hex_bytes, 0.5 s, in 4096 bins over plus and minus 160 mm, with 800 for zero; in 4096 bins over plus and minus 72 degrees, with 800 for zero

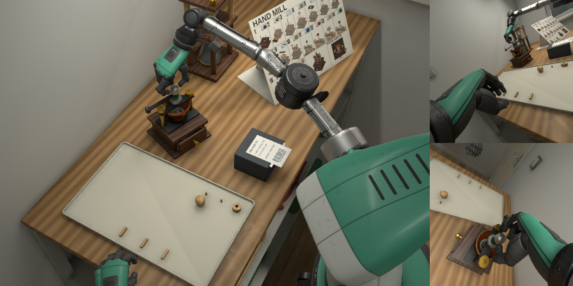R -126 953 965, 0 100 0, -75 0 -67, 19, tips 17 23 107, 17 70 108, 7 44 74, -10 40 66, -21 39 60. L -202 1036 453, 13 83 54, 20 51 -84, 16, tips 15 -32 124, 21 -62 125, 4 -62 125, -13 -63 122, -28 -65 109. Base. Camera 2004, -1 78 63, 100 1 0

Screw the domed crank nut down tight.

8008008007FF8007EDCE9800800800800800800800800800800800800800800800800800800800800800D60800800800800800800800800800800800800800800800800800800
